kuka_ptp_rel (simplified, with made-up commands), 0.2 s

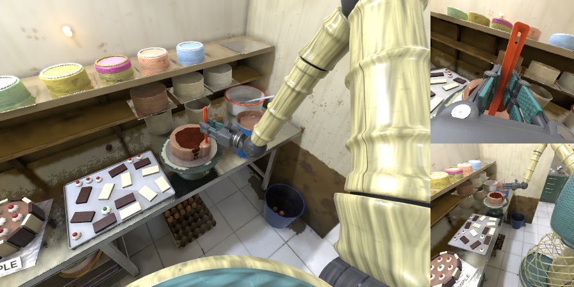R joints 131 26 2 126 -53 71 -9, 737 -193 1149, 81 58 -4, 58 -81 0, 18. Torso joints 788. Base. Camera 129 -29 1641, 69 -23 -69, -32 -95 0

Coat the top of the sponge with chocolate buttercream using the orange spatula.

PTP_REL {A1 -0.90, A2 -1.21, A3 3.09, A4 3.24, A5 10.11, A6 3.28, A7 -5.66}
GRIP(0.2)
